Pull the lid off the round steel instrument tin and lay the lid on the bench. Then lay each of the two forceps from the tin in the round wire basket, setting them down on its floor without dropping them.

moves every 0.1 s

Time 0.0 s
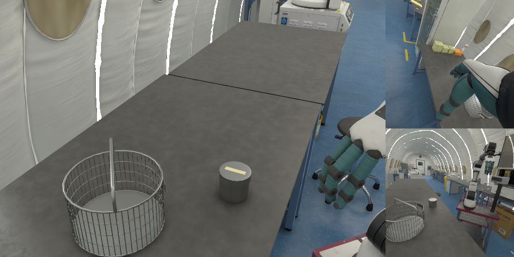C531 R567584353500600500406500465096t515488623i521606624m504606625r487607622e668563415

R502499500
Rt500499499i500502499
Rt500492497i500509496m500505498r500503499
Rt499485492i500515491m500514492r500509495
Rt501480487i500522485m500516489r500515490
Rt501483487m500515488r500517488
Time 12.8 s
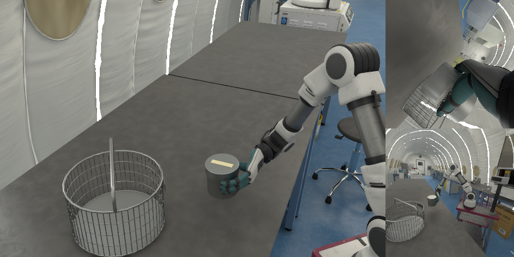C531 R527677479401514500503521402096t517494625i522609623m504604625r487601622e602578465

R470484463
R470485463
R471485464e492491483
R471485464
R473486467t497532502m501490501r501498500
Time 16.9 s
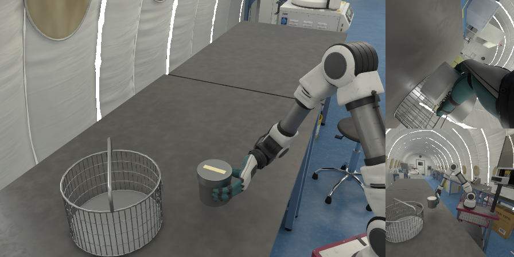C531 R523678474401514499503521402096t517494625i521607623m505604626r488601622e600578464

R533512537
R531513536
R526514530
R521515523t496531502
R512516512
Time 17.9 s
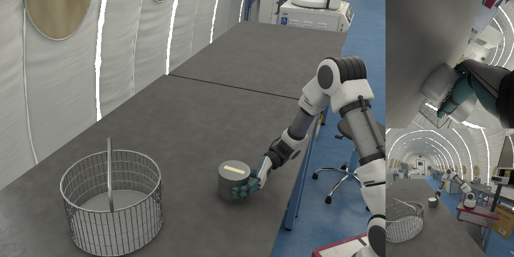C531 R539694493401514499503520402096t515492624i521608623m504604626r488601622e604592481

Rt501499500i500503498m501504499r501502500
Rt500497499i500506497m501506498r500506499
Rt499486493i500519487m500512492r500519490
Rt499477485i500514490m500515490
Rt499478485i500508494m499511493
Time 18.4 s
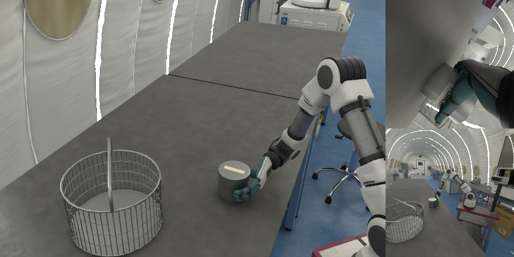C531 R539694493401514500503521402096t516478618i521623612m505616619r488617615e604592481

Rt498490494i500499501m499507496r500506496
Rt499500501
Rt498504503m500501499
Rt501503502
Rt501501500
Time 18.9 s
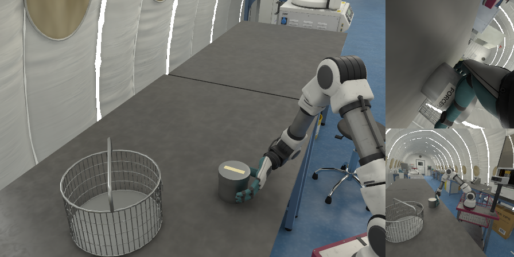C531 R539694493401514500503521402096t515471613i521622613m504623615r488623611e604592481

hold
hold
R501496499499500497500
R501494499498501493500
R501491499497502489500
R501490500496502486500
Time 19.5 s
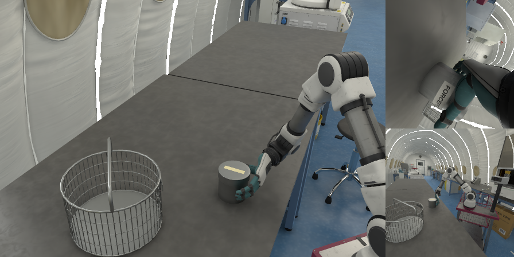C531 R539692493404527501504517402096t515471613i521622613m504623615r488623611e603588477

R500488500496502484500
R499488499496503483500
R499488499496503483500
R500488499495502483500
R499488499495502483500
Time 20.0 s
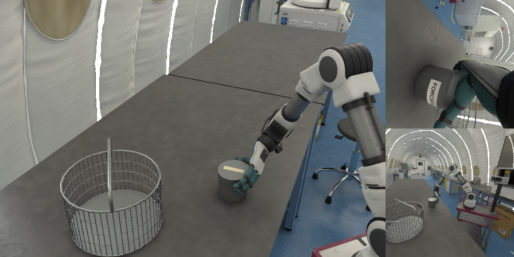C531 R539688493417556501503507400096t516471613i521622613m504623615r488623611e598579465

R499489499496502483500
R499490500496502484500e494494488
R499490500496502486500
R500492499497502490500
R500494499498501493500
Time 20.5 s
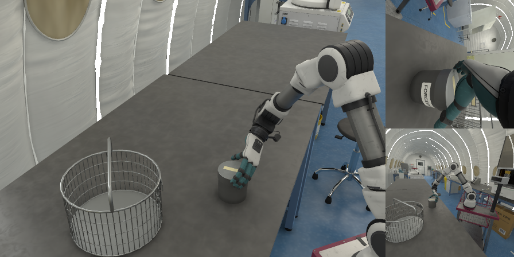C531 R539684493434575500500500400096t515471613i521622613m504623615r488623611e595576459

hold
R501498499500500499500
hold
Rt500504503i501495504m500495504r500496504
hold
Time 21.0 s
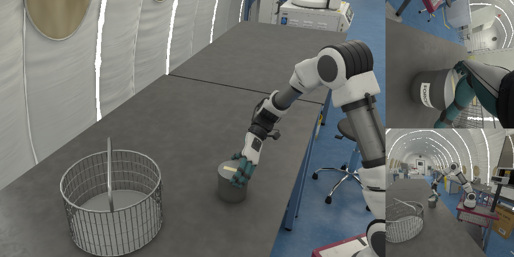C531 R539684493436577500500500400096t515473614i521620615m504620617r488621613e594576458

Rt500503502i500495504r500495504
Rt500502501i500494504m500495504r500493504
Rt500502501i500494504m500495503r500493504
Rt500502502i500493504m500495504r500494503
Rt500504502i500493504m500494503r500495503
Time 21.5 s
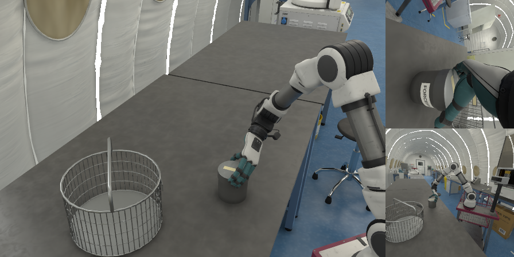C531 R539684493436577500500500400096t515477617i521612621m504613622r488612619e594576458

Rt500505503i500498501m500495503r500495503
Ri500499500m500494502
Rt500504502m500495502r500495502
Rt500506503m500495501r500495501
Rt500502501m500496500r500495500
